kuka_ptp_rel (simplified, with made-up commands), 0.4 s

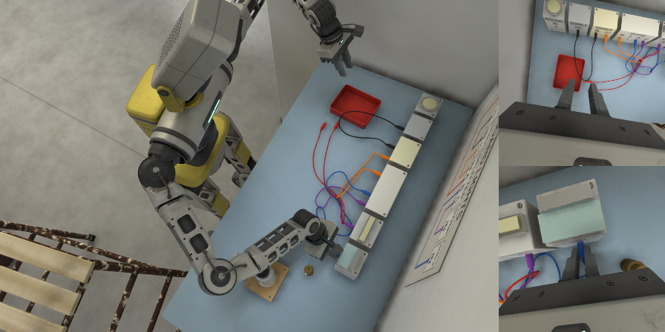R joints 70 39 -97 96 -137 65 80, 526 -183 46, 46 -7 -88, -16 -99 0, 11. L joints 71 90 -60 128 -94 75 24, 393 333 268, 43 -12 -90, -26 -97 0, 27. Torso joints 471. Base. Camera 525 -426 1274, -27 32 -91, 92 37 -14

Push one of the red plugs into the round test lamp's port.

R: PTP_REL {A1 0.20, A2 0.39, A3 0.09, A4 1.04, A5 0.01, A6 0.59, A7 0.32}
R: GRIP(26.8)
L: PTP_REL {A1 0.42, A2 -0.17, A3 0.52, A4 -0.15, A5 0.53, A6 0.79, A7 -0.05}
